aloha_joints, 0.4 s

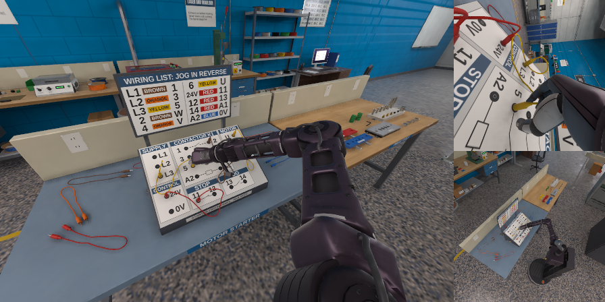R joints 107 68 -133 90 7 5 39, 591 -344 169, 67 -20 -72, 47 86 20, 16, tips 12 20 104, 13 60 105, 5 37 63, -8 34 55, -18 33 50. Torso joints 720. Base. Head -43 35. Camera 114 -63 608, 60 -56 -58, -69 -73 0
[1.875, 1.188, -2.330, 1.571, 0.116, 0.093, 0.679, 0.20, 0.012, 0.020, 0.104, 0.013, 0.060, 0.105, 0.005, 0.037, 0.063, -0.008, 0.034, 0.055, -0.018, 0.033, 0.050, 0.720, 0.000, 0.000, 0.000, -0.755, 0.612]

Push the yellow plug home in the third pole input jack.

[1.906, 1.154, -2.359, 1.596, 0.123, 0.046, 0.702, 0.19, 0.012, 0.020, 0.104, 0.013, 0.057, 0.105, 0.005, 0.037, 0.062, -0.008, 0.034, 0.055, -0.018, 0.033, 0.050, 0.720, 0.000, 0.000, 0.000, -0.752, 0.613]
